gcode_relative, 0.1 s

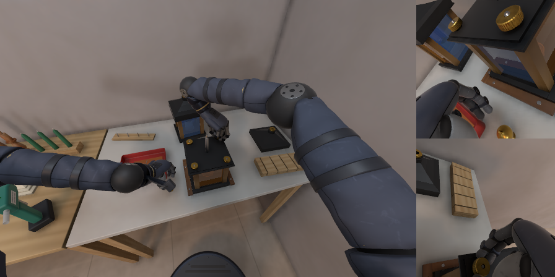R 560 -41 181, -1 0 -100, -41 -91 0, 20, tips 15 27 125, 24 62 125, 6 62 125, -10 42 59, -22 40 53. L 412 161 77, 0 1 -100, -97 26 0, 40, tips 15 -19 124, 24 -74 125, 6 -74 125, -10 -40 66, -21 -39 60. Base. Head 0 45. Camera 133 0 591, 71 0 -71, 0 -100 0

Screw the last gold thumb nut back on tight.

T1 G91 G1 X0.0 Y0.0 Z0.0 A0.0 B0.0 C-1.1 S18.0
T1 M100 (thumb) -0.7 -2.0 0.2
T1 M100 (index) 0.1 1.7 1.0
T1 M100 (middle) 0.0 2.0 0.4
T1 M100 (ring) 0.1 0.2 -1.5
T1 M100 (little) -0.2 0.2 -1.6
T2 G91 G1 X0.0 Y0.0 Z0.0 A0.0 B0.0 C0.0 S39.5
